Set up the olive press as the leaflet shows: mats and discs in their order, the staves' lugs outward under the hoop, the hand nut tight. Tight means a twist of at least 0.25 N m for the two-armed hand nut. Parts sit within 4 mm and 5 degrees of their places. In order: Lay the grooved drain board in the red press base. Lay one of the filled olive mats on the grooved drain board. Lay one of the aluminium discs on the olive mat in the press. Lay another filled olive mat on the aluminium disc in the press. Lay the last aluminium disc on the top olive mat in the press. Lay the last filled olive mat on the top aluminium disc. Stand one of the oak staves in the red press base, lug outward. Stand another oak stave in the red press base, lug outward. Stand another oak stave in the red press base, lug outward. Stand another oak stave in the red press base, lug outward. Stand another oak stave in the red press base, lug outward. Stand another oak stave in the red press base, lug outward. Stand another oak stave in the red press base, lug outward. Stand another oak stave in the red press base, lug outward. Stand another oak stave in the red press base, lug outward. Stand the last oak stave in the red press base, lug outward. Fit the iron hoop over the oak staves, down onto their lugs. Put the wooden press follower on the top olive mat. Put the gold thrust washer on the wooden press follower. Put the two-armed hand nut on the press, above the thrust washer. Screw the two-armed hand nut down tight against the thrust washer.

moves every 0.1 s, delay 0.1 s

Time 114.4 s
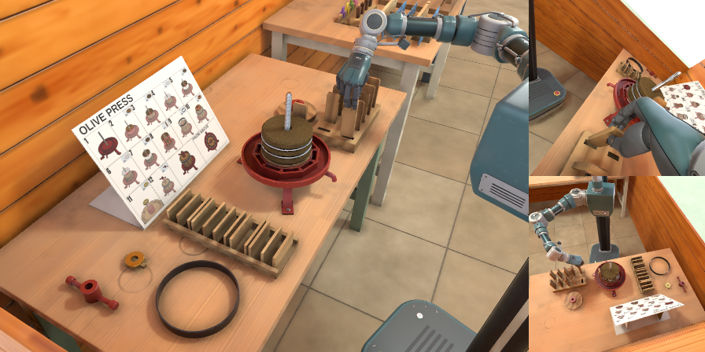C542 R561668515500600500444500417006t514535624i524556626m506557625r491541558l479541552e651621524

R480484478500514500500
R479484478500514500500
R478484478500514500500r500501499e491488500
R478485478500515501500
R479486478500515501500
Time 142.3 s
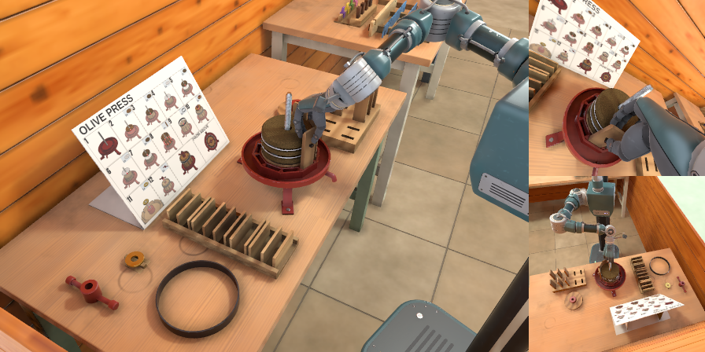C542 R526662467498600501431498573022t515529625i524565626m507566626r490539563l478540557e603602506

R507477505500494500500t500498500i500502500r500500502e515486508
R511477511500490500500r500500502
R514480516500487500500r500501501l501499501
R515487522500484500500r500501501
R513493526500482500500
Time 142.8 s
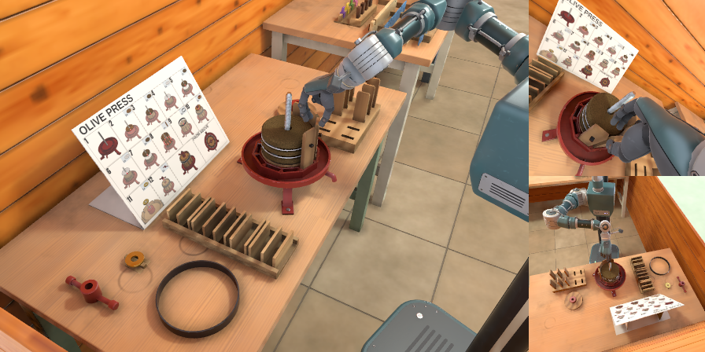C542 R532651474498600501419498558025t515527625i524567626m506567626r490540566l479539560e616597514

R512497528500482499500
R511499528500482499500
R510500528500482500500
R510502528500482500500e534507510
R510504529501482500500
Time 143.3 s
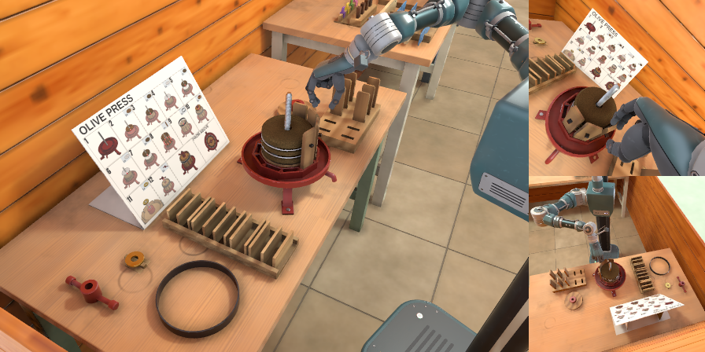C542 R537651488498600500405499531025t515527625i524567626m506567626r490540566l479539560e635602521

R510504528501482500500
R510505527500482500500
R510506527500482500500
R510508527500482499500
R510508527500482499500
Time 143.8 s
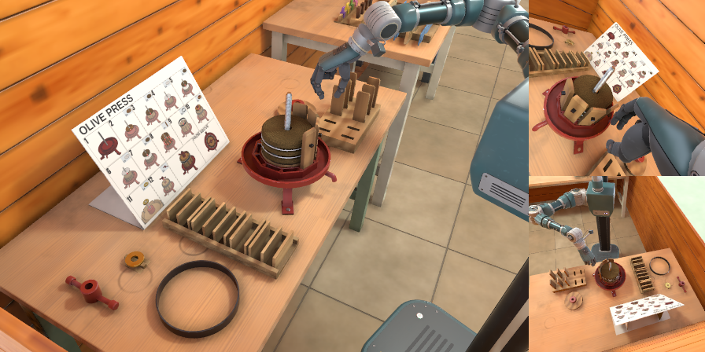C542 R543654503499600500400499499025t515527625i524567626m506567626r490540566l479539560e648607523

R510508527500482500500
R510508527501482500500
R510509527501482500500
R509509527500481499500
R509509527500481500500
